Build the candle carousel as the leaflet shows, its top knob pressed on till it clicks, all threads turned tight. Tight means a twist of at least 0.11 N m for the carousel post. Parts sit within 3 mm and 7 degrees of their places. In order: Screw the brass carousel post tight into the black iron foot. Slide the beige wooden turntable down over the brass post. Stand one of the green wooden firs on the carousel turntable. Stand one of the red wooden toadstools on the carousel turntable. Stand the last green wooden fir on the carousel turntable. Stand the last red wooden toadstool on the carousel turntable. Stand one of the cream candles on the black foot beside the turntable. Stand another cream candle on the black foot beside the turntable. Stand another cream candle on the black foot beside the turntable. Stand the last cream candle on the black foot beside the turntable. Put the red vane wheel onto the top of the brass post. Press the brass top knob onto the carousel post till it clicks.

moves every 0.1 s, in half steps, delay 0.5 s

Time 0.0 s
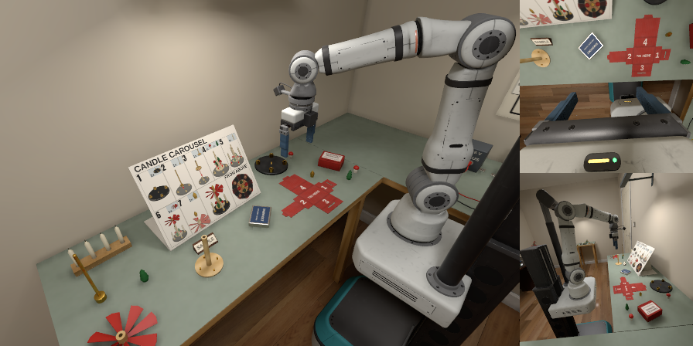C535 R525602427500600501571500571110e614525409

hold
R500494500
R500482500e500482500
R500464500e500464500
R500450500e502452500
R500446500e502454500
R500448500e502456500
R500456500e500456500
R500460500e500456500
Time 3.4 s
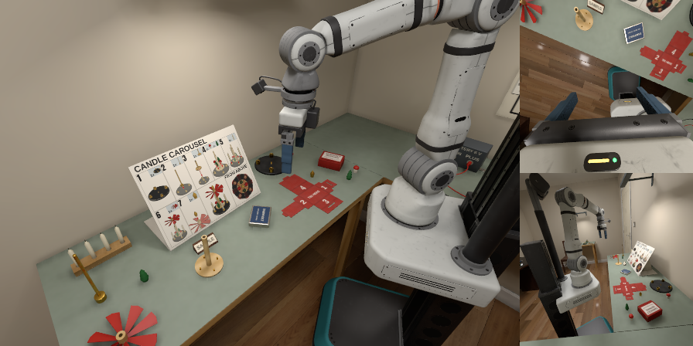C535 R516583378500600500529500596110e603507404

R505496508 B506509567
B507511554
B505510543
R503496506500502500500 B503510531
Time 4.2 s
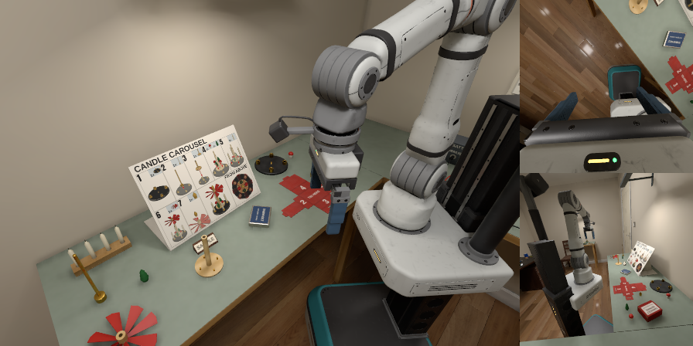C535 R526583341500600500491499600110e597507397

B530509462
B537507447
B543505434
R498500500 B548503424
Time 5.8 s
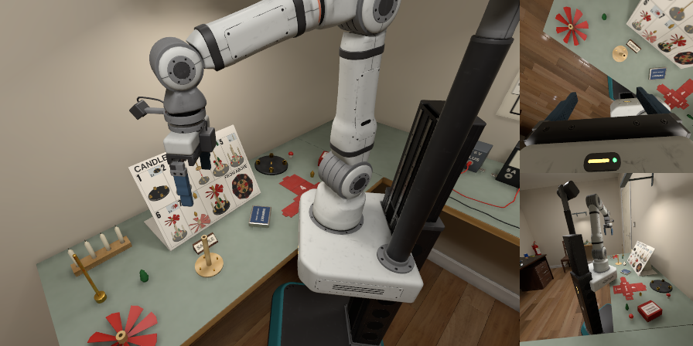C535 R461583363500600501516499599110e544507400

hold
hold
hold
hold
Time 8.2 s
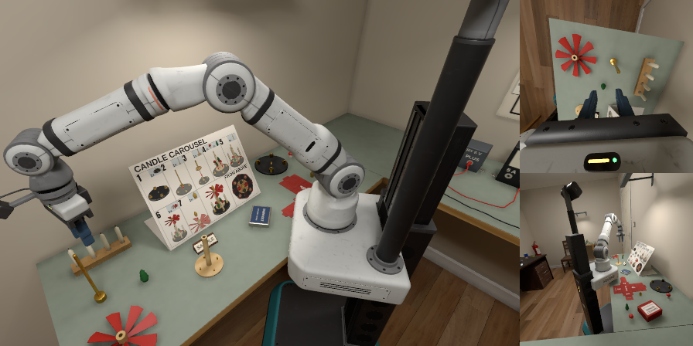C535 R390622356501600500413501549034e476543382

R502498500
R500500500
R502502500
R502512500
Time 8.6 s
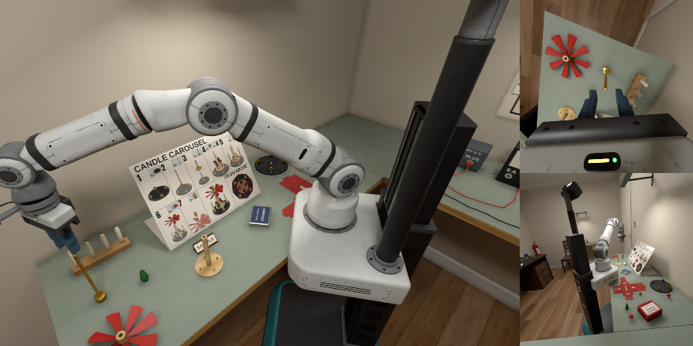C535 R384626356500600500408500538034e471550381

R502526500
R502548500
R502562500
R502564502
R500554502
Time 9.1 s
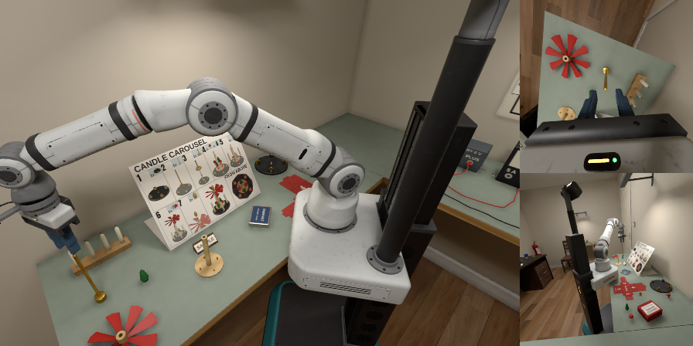C535 R384626356500600500408500538034e471550381

R500542500
R500528500
R502516500
hold
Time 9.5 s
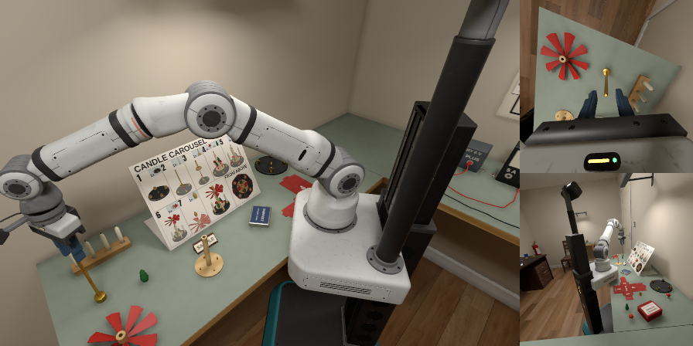C535 R384636356500600500408500538034e469553380

R500500500
hold
hold
hold
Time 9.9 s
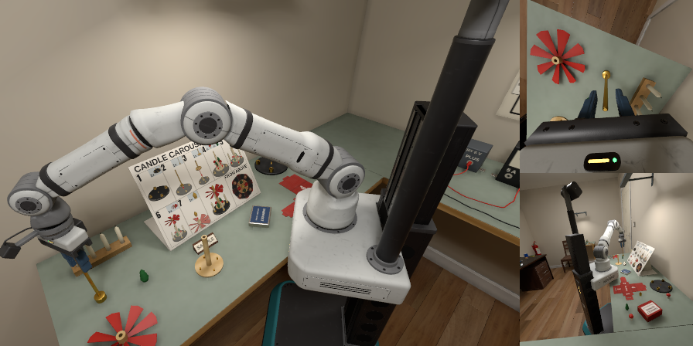C535 R384644356500600500408500538034e468555380

R500498500500500500466
hold
hold
hold
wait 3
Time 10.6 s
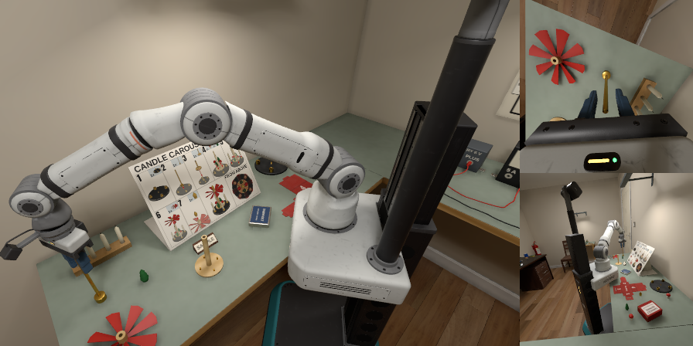C535 R384644356500600500408500538031e468555380

hold
R500490500
R502474500
R509460509
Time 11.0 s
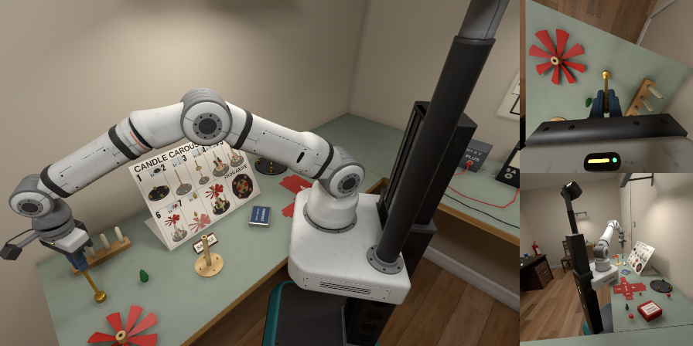C535 R384644356500600500408500538008e468555380

R523458526500498502500
R543458550500496502500
R564458572500494500500
R579456588500494498500
R584454598500494498500
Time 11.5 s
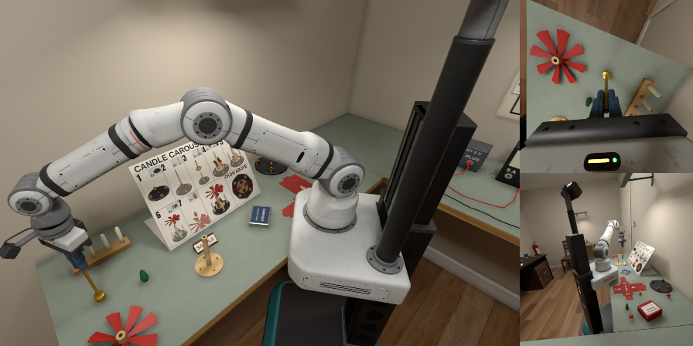C535 R384641356500600500408500538008e469553380

R587454600502492500500
R589456599502492500500
R593460599500492500500
R593462599500492498500
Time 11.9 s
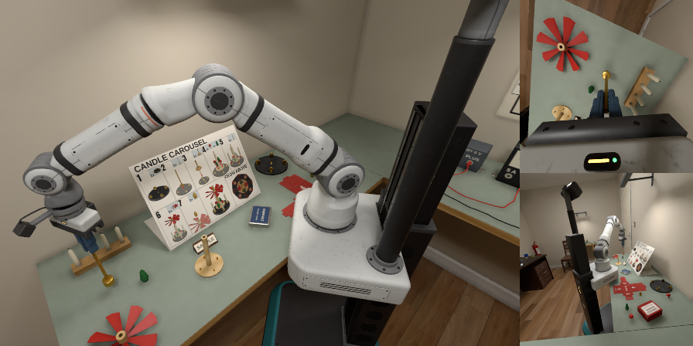C535 R394633367499600500406500535008e480537388

R595464599500490498500
R595468599502490500500
R597472599502490500500
R599474598502490500500
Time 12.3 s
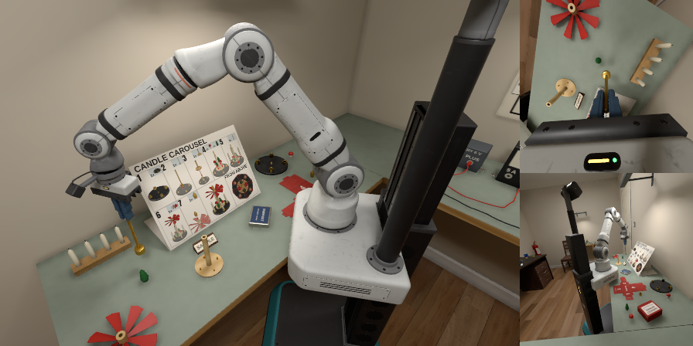C535 R412625387499600500405499530008e496522398

R598476596500490498500
R600480596500490498500
R600482596500490500500
R602482596502490500500
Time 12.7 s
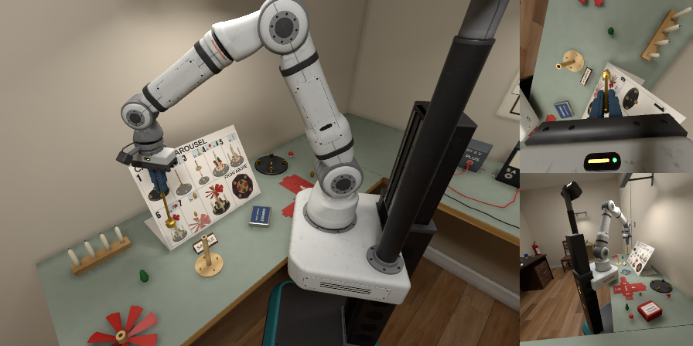C535 R431618407499600500403499524008e515513406

R603482598502490500500
R601484598502490498500
R597490601502490498500
R593494605502490500500
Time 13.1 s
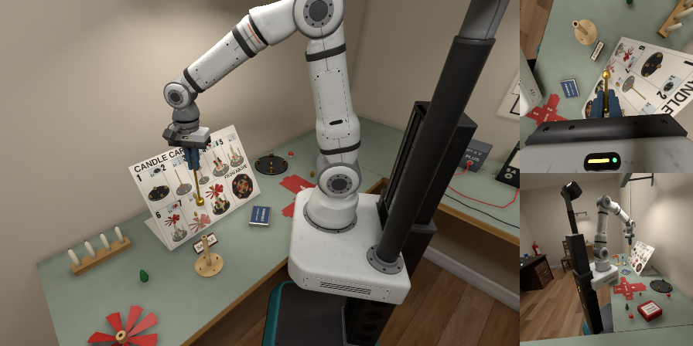C535 R452614426500600499402500517008e532508409

R588504612500490500500
R580512616500490500500
R573522621502490498500
R565530624502490498500
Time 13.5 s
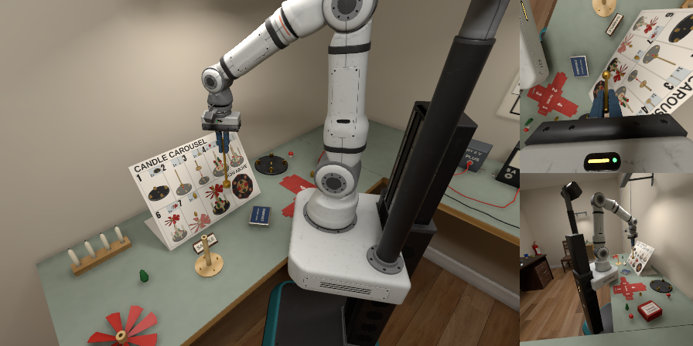C535 R473611445500600500401500510008e545507407

R557540625502492498500
R547548626502492500500
R539554627502492500500
R535556627502492500500
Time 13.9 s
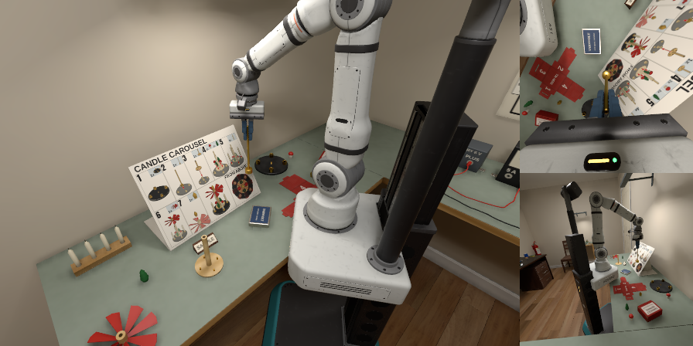C535 R490613467499600499400499504008e544507411

R533556623500492500500
R530552614500492500500
R526544594502494500500
R517530567
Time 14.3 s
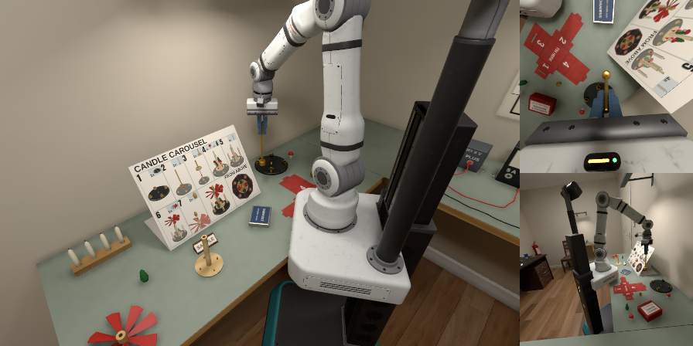C535 R501621491499600500400499498008e538510428

R510516539502498500500
R504506518
hold
hold
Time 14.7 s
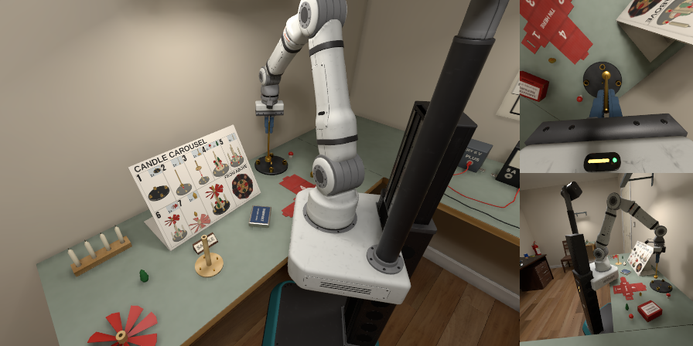C535 R508632514499600499400499492008e534518448

hold
R502508496
R501516490500500498500
R501520492
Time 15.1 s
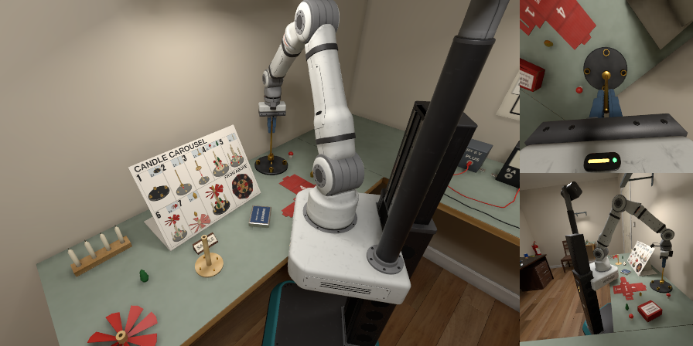C535 R510635521499600500400500491008e534520452

R500516498
R500516500
R500514500
R500510500
hold
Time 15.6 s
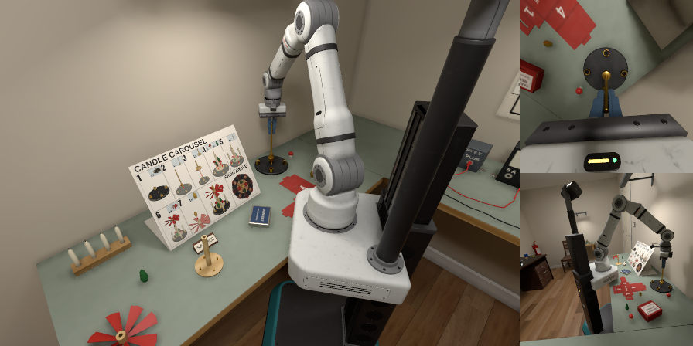C535 R510638520500600500400500491008e533521452

hold
R498504500500546500500
R498506500500592500500
R498506500500616500500
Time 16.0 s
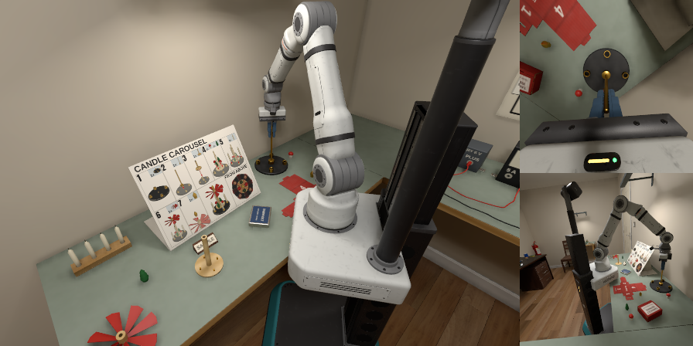C535 R510640520500600501400500491008e533522454

R498506500500618500500
R498506500500620502500
R496506500500620502500
R496506502500620502500
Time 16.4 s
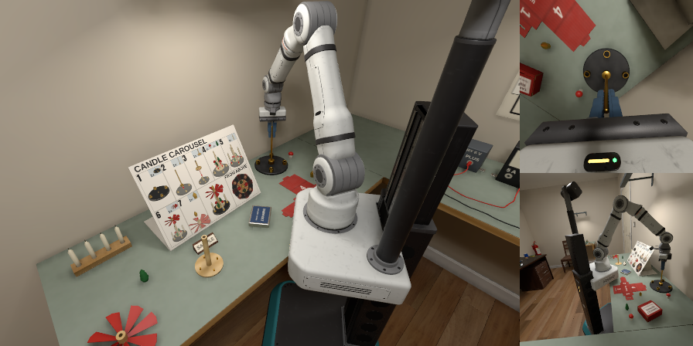C535 R510640520500600501401500511008e533521454

R496506502500620502500
R496506502500620502500
R496506502500618502500
R496506502500618502500
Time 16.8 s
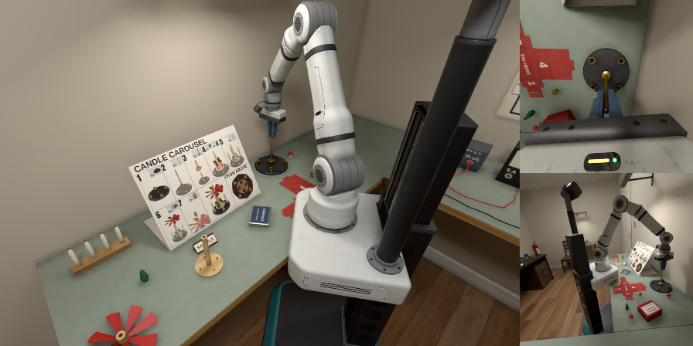C535 R511640520501600501440500580008e533521454

R496506502500620502500
R496506504500620500500
R496506504500620500500
R496506504500620500500
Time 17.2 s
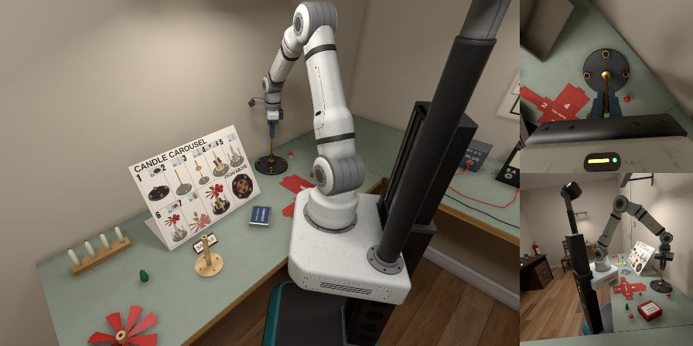C535 R511640520501600500519500598008e533522454

R496506504500620500500
R496506504500618500500
R498506504500618500500
R498506504500620500500
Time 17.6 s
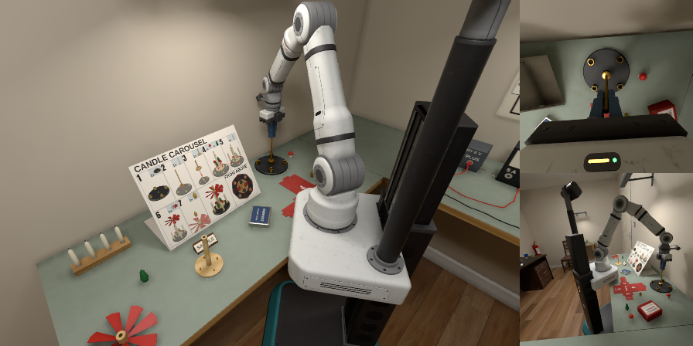C535 R510640520500600500585500553008e533522454

R498506504500620500500
R498506504500620500500
R498506504500620500500
R498506504500620500500
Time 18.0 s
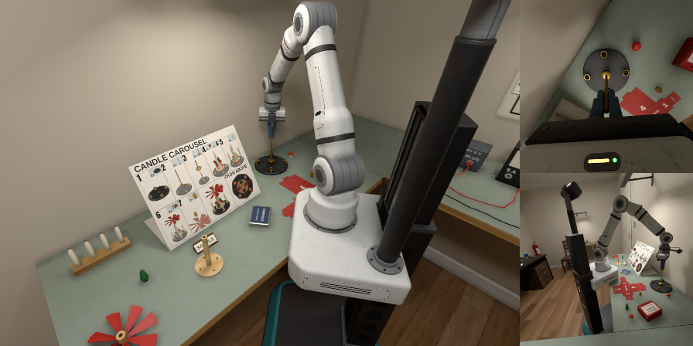C535 R510640520500600500596500473008e533522454

R500506504500618500500
R500506502500618500500
R500506502500620500500
R500506502500620500500
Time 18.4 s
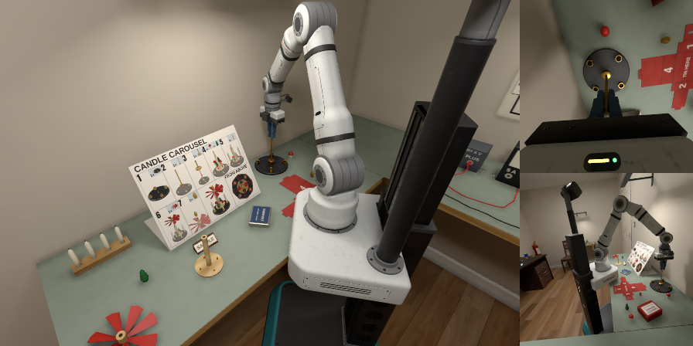C535 R510640520500600500545500411008e533522454

R500506502500612500500
R500506502500574500500
hold
R498506502500506500500
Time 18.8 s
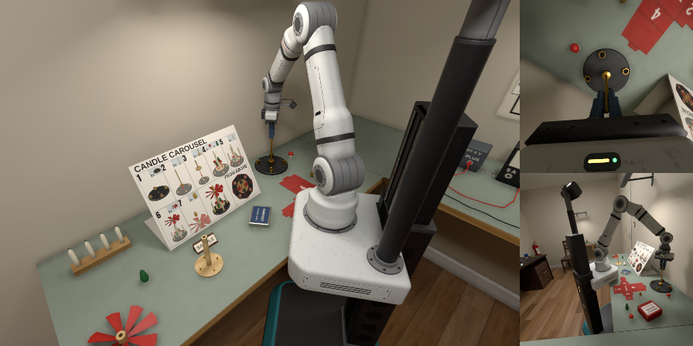C535 R510641520500600500465500406008e533522454

hold
R498506500500500500510
hold
hold
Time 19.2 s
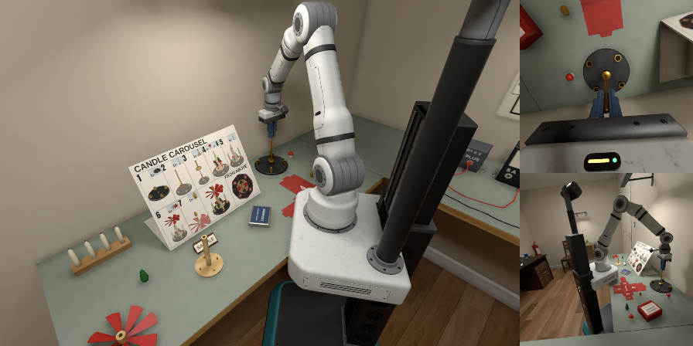C535 R510641520500600500416500445008e533522454

hold
R502500500500494500500
R500500500500456500500
R500500500500412500500
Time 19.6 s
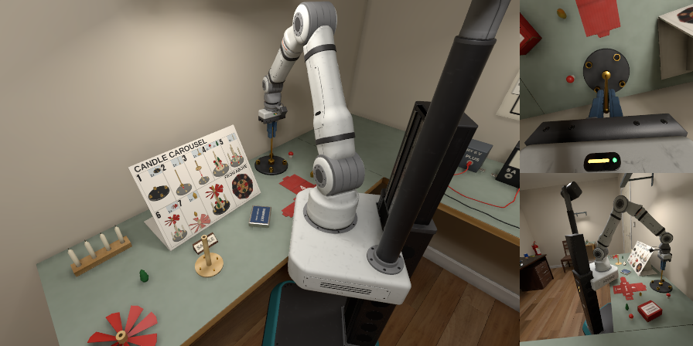C535 R510641520500600500416500445018e532522454

R500498500500388500500
R500500500500382500500
R500500500500382500500
R500500500500382500500
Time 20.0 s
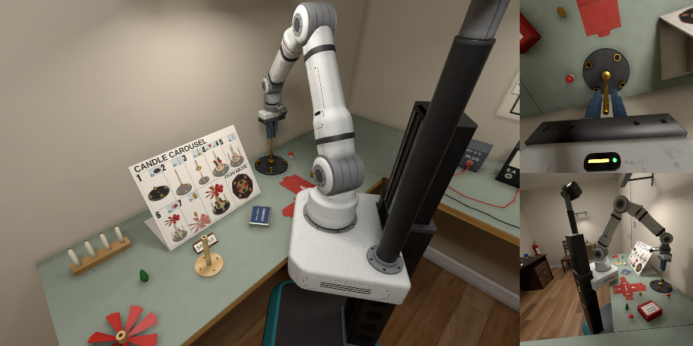C535 R510642520500600500423500437018e532522454

R500500500500382500500
R500500500500382500500
R500500500500382500500
R500500500500382500500
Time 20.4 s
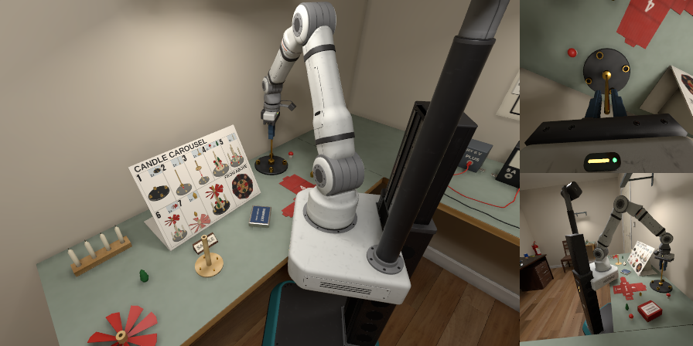C535 R510641520500600500492500400018e532522454

R500500500500382500500
R500500500500382500500
R500500500500382500500
R502500500500382500500
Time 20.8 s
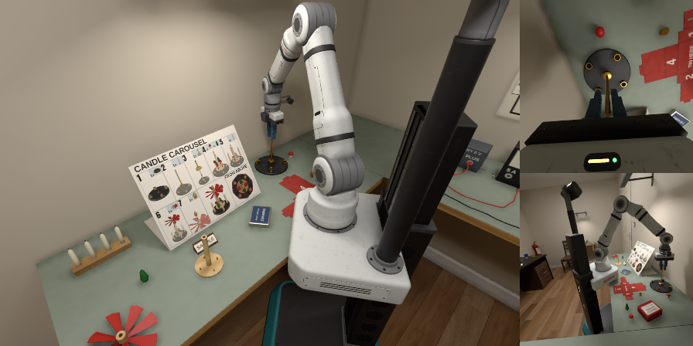C535 R510641520500600501568500427018e532522454

R502500500500382498500
R500500500500382498500
R498500500500382500500
R500500500500382500500
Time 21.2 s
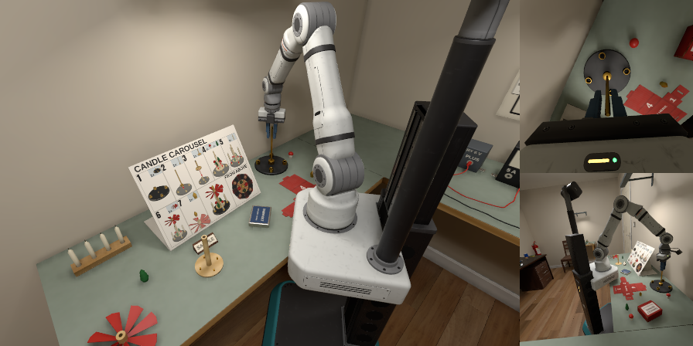C535 R510641520500600501600500501018e533522454

R502498500500382500500
R500498500500382500500
R500500500500382500500
R500500500500382500500
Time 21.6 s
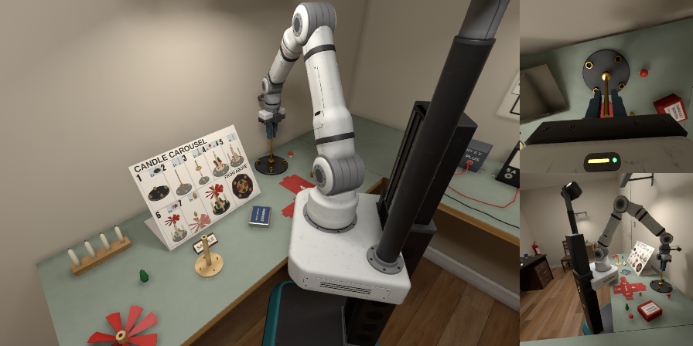C535 R510641520500600500567500575018e532522454

R500500500500382500500
R500500500500382500500
R500500500500382500500
R500500500500382500500
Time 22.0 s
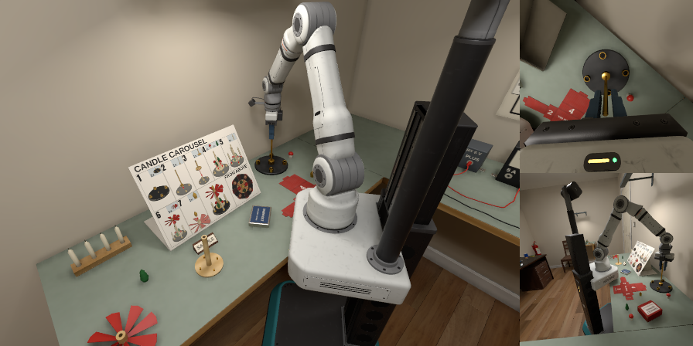C535 R510641520500600500490500599018e533522454

R500500500500382500500
R500500500500390500500
R500500500500428500500
hold
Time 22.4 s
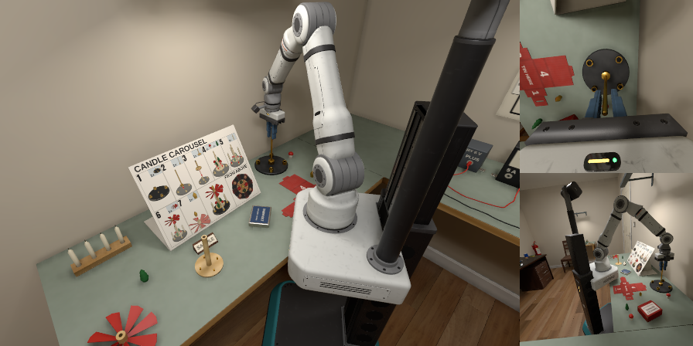C535 R510641520500600500420500560018e532522454

hold
hold
R500498500500500500483
hold
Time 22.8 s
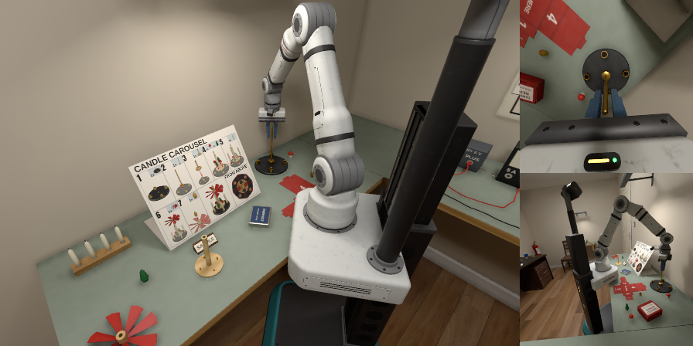C535 R510641520500600500400500493018e532522454

hold
hold
hold
hold
R498500500500526500500
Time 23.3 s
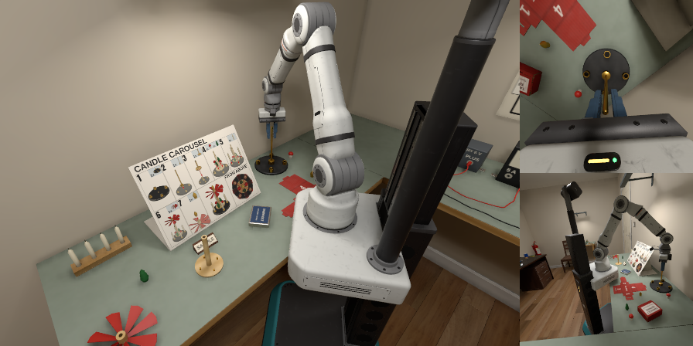C535 R510641520501600500400501491010e532522454

R498500500500570500500
R498500500500604500500
R498500500500616500500
R498500500500618500500
R496500500500620500500
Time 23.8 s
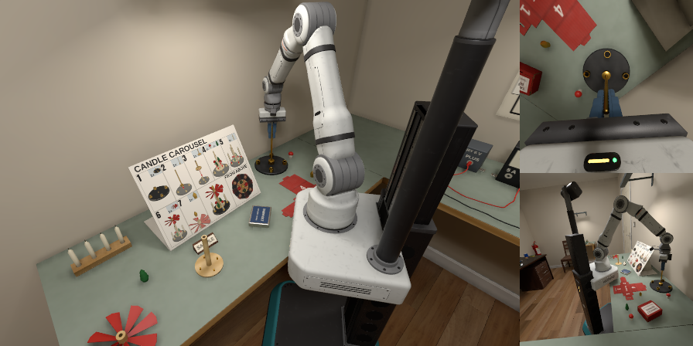C535 R510641520500600500400500492007e533522454

R496502500500620500500
R496502500500620500500
R494502501500620500500
R494502503500620500500
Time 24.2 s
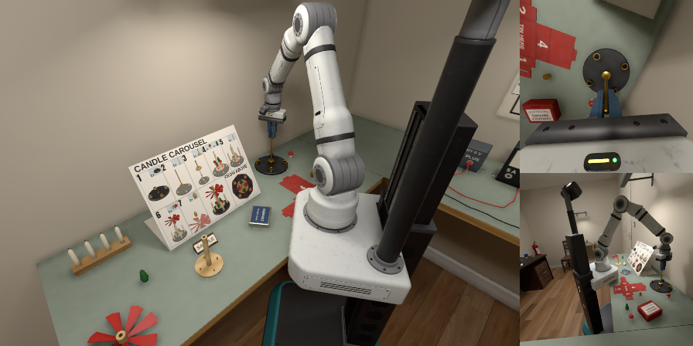C535 R511641520500600500418500558007e533522454

R494502503500620500500
R494502503500620500500
R494502505500618500500
R496502504500618500500
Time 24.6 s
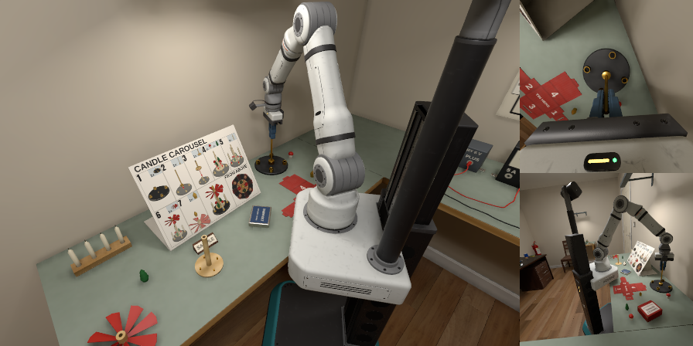C535 R511641520500600500488500599008e533522454

R496502504500620500500
R496502504500620500500
R497502506500620500500
R497502506500620500500
